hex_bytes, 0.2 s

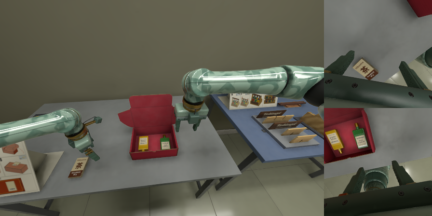R 102 360 293, -1 100 1, 100 1 9, 65. L -329 485 269, 4 100 3, 62 0 -79, 107. Base. Camera 602, 0 65 76, 100 0 0

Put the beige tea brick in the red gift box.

80080080080080080069B58B7548757E57B4A71000800800800
